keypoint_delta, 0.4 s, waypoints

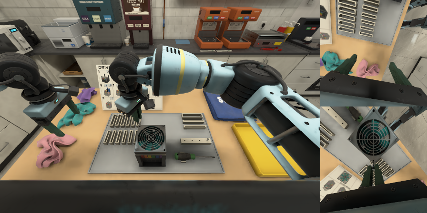R -90 349 276, 0 100 0, -52 0 -85, 8. L -346 343 251, -1 100 0, -1 0 -100, 93. Base. Head 0 46. Camera 587, 0 72 69, 100 0 0

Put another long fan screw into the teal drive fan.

R500504501495500493505500506 L501500500 B500500500 E500500
